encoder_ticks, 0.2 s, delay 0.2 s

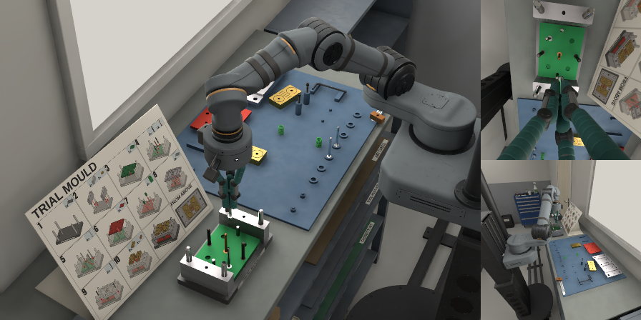R joints 10 -73 46 58 -27 92 79, 421 387 156, -1 -1 -100, 68 74 -1, 4. Torso joints 781. Base. Camera -127 1411 1331, 34 -66 -67, -89 -45 -1
2157,1216,2570,2709,1740,3090,2946,4,781,0,0,2048

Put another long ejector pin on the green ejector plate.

1972,1407,2684,2554,1718,3137,2934,0,781,0,0,2048
